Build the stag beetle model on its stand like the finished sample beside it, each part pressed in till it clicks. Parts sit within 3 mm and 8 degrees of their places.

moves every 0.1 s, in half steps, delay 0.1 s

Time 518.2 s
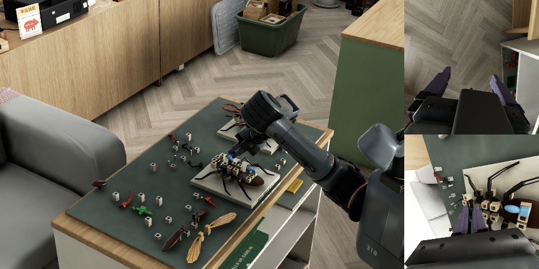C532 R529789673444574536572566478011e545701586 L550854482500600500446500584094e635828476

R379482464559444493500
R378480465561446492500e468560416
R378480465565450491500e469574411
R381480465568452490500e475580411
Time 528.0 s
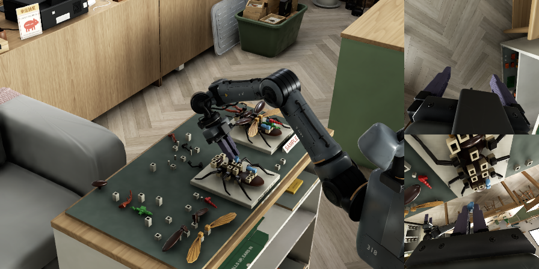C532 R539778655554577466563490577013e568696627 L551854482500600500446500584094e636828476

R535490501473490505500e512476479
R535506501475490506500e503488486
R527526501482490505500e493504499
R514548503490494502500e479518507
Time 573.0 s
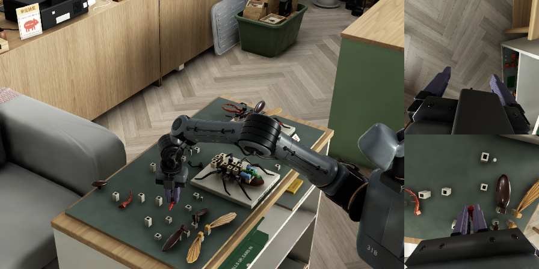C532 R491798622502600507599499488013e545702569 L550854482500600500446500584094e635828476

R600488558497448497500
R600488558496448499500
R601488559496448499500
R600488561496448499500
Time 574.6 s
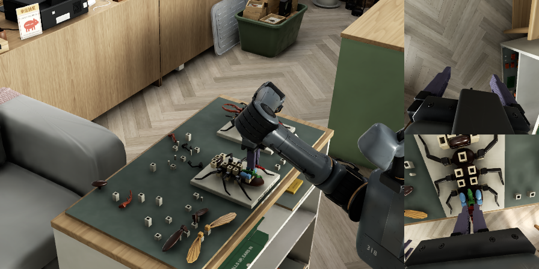C532 R553790658501600500555499583013e544703585 L550854482500600500446500584094e635828476

R501500501
hold
R499500501
hold
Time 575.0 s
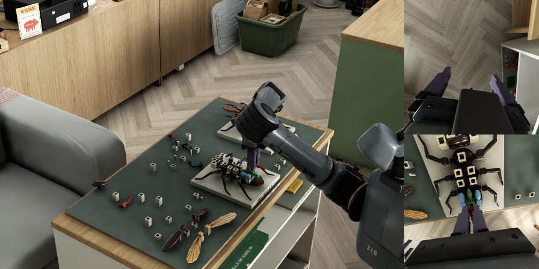C532 R553790658500600500555499583013e544703585 L550854482500600500446500584094e635828476

hold
hold
R500506500499500501500
R500510500
R501512499500500503500
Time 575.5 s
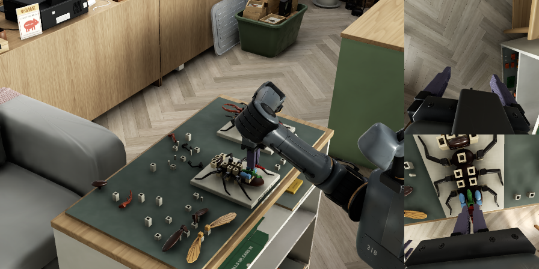C532 R553791658500600500555500583013e544703586 L550854482500600500446500584094e635828476

R501512499
R500512500500500500500
R500516500
R500526500
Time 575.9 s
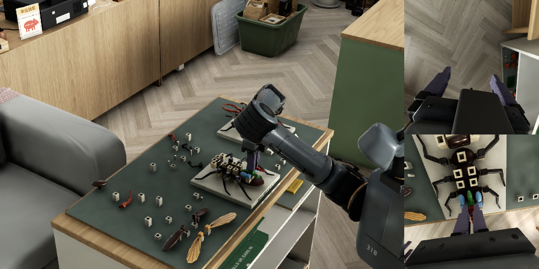C532 R553794658499600500555500583013e543704587 L550854482500600500446500584094e635828476

R500534500
R501534499
R501530499
R501514499e501500504
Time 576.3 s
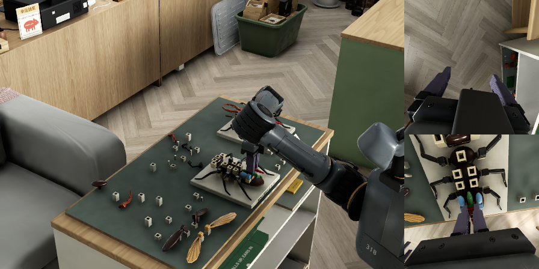C532 R552795658499600500555500583013e542704587 L550854483500600500446500584094e636828476

R501500499
R501496499
R501494499
hold
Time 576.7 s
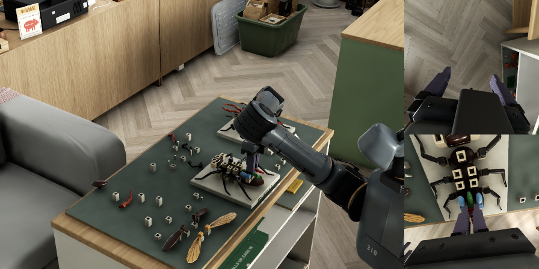C532 R552795658499600500555500583013e543704587 L550854482500600500446500584094e635829476

hold
hold
R501496499
R501500499500500500510
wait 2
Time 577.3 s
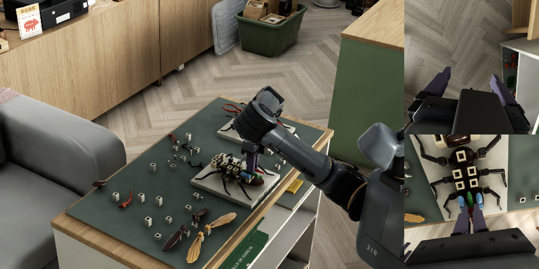C532 R552795658499600501555500583015e543704587 L550854482500600500446500584094e636828476

hold
R500496500
R499474501
R497456497499502499500
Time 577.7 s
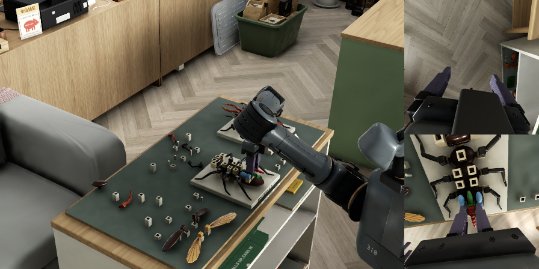C532 R553793658499600500555500583023e543703586 L550854482500600500446500584094e636828476

R478464476493520493500
R455484454487542487500
R437504436481558485500
R425514425479566482500
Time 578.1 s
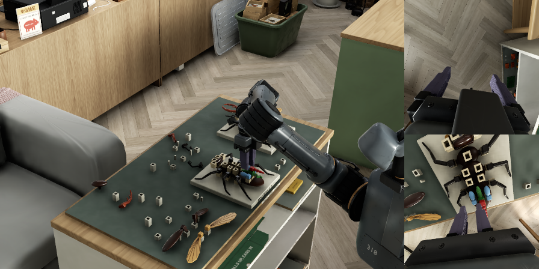C532 R544789649506599491576502565023e547698583 L550854482500600500446500584094e636828476

R422518422479570482500
R421518421479572482500
R420518422479570482500
R417518422479570482500e528484566
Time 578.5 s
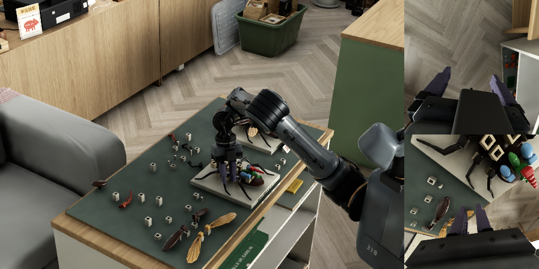C532 R526793632510595470598496518023e552694591 L550854482500600500446500584094e636828476

R417518422477572481500
R418516421477572481500
R417516422479572482500
R421516429480566483500
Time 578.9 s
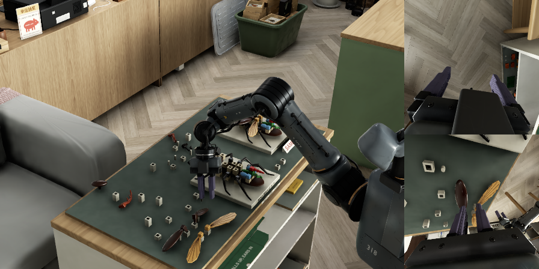C532 R508796614502587451592480467023e556693605 L550854482500600500446500584094e635828476

R450510457487542490500
hold
hold
R501502501
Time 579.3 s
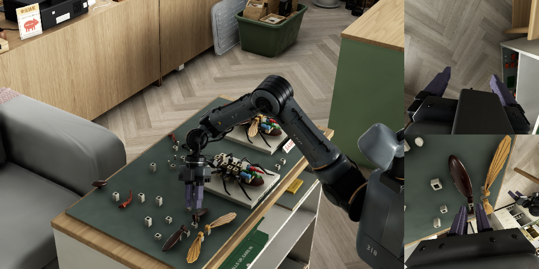C532 R502798609496585447584473452023e556694608 L550854482500600500446500584094e635828476

hold
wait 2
R501502499
hold
hold
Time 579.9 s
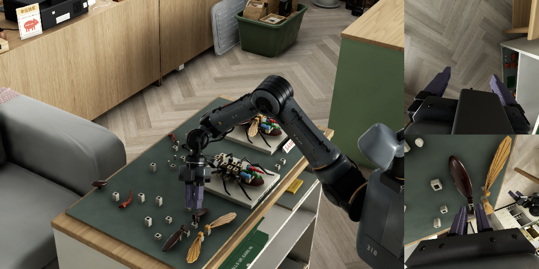C532 R502798608496585447584474452023e556694608 L550854482500600500446500584094e635828476

hold
R497506500494496492500
R494512500491494486500
R496516496493496490500
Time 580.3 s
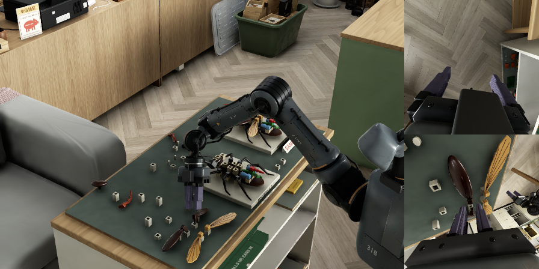C532 R501799608502583444583467455023e555698612 L550854482500600500446500584094e635829476

R500520489497498497500
R503524483
R501524482
R500518486
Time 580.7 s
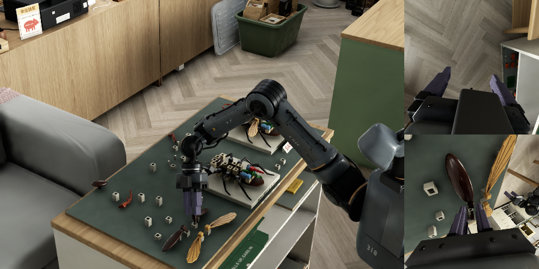C532 R501804605504582443583466457023e552700612 L550854482500600500446500584094e635828476

R501512493
R500506497
hold
hold
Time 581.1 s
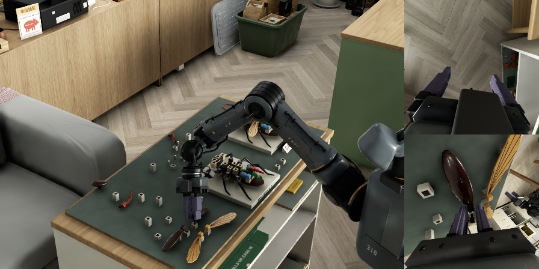C532 R501806604504582443583466456023e551701611 L550854482500600500446500584094e635828476

R500500500500500500477
hold
hold
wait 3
R500498500
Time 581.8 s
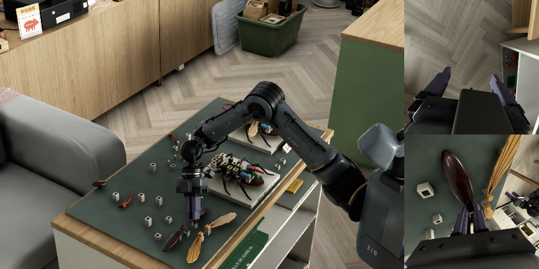C532 R501806604504582443583466456013e551701611 L550854482500600500446500584094e635828476

R500492500
R500484500
R500476500
R499472501
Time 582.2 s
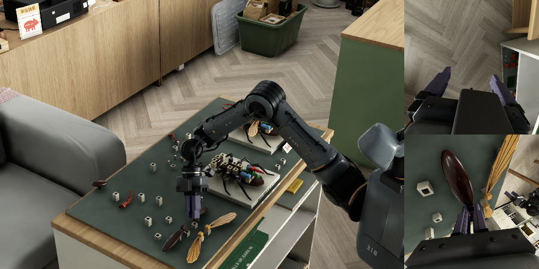C532 R501803604504582443583466456013e553699611 L550854482500600500446500584094e635828476

R499482501
R500494500
hold
hold
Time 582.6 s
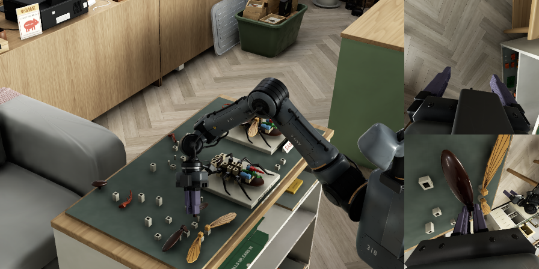C532 R501800604504582443583466456013e554698611 L550854482500600500446500584094e635829476

R506468508503500500500
R512442522506500500500
R528454555514500500500
R547482584521500501500
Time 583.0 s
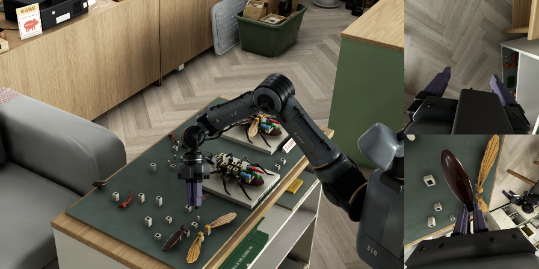C532 R504792610503585448583469454013e559693609 L550854482500600500446500584094e635828476

R555494598524500501500
R557498602527500501500
R557500605528500500500
R557500605528500500500
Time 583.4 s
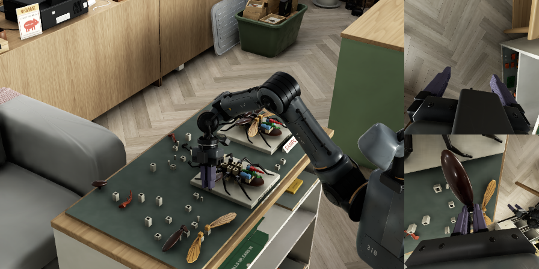C532 R517791633502594465583479449013e559690603 L550854482500600500446500584094e635829476

R557498605528500500500
R557498605528500500500
R555496604528500502500
R555498601527500501500
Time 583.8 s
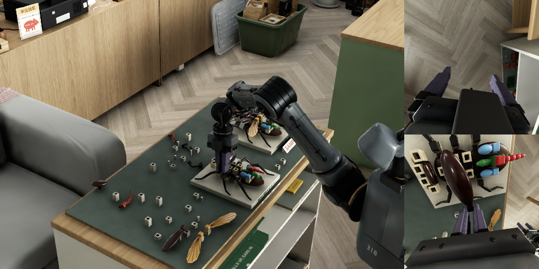C532 R529790656501599485583491446013e556692599 L550854482500600500446500584094e635829476

R547510584523500500500
R534520563517502500500
R517516534510500501500
hold
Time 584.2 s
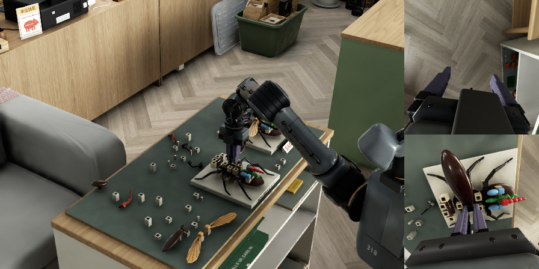C532 R537793670501600498583498445013e552695601 L550854482500600500446500584094e635829476

hold
R499500499
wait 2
R499506499
R496512499499500501500
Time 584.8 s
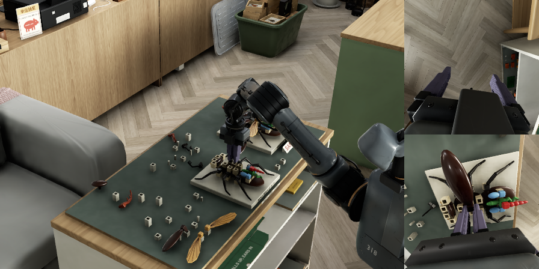C532 R537793670501600498583499445013e552696600 L550854482500600500446500584094e635828476

R497514500
R500514500
R500512500
R500514500
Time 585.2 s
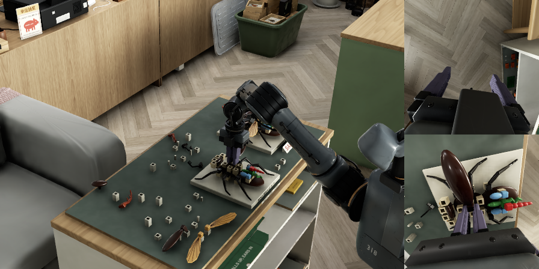C532 R536796670500600498583499445013e551697602 L550854482500600500446500584094e635828476

R499526499499500501500
R499534499496500501500
R500536497
R500532497
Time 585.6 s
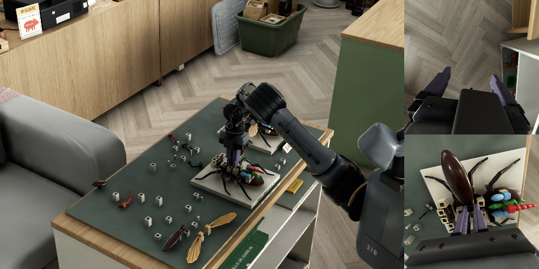C532 R536798670500600497583499445013e551697602 L550854483500600500446500584094e636828476

R500518497499500501500
R500504497500500500500
R499498499
R499496499
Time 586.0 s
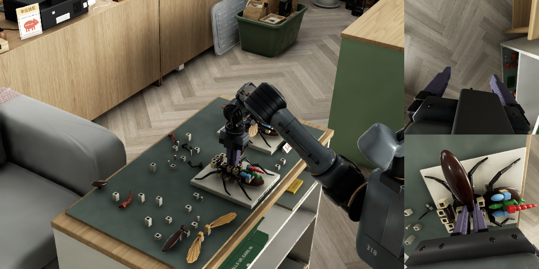C532 R536798670500600498583499445013e551697602 L550854482500600500446500584094e635829476

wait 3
R500498500
R500502500499500499510
hold
hold
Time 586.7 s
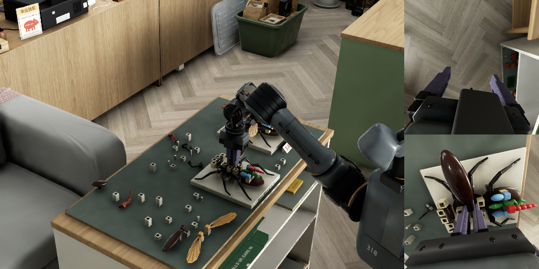C532 R536798670500600497583499445013e551697602 L550854482500600500446500584094e635828476

hold
hold
hold
R500496500
